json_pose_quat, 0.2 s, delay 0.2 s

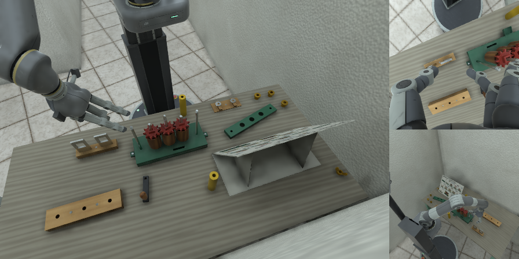R 438 -350 227, -17 15 -97, 56 83 3, 66, tips 0 -49 176, 30 121 160, 0 40 178, -30 125 157. Base. Camera 976 -217 781, -50 25 -83, 45 89 0
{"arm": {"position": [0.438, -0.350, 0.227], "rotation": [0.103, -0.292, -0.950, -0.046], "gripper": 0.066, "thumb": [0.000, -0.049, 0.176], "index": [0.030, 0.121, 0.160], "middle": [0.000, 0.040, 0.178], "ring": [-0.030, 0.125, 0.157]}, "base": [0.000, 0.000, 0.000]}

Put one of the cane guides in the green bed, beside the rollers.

{"arm": {"position": [0.410, -0.437, 0.188], "rotation": [0.142, -0.136, -0.980, -0.032], "gripper": 0.060, "thumb": [0.000, -0.043, 0.176], "index": [0.030, 0.125, 0.157]}}
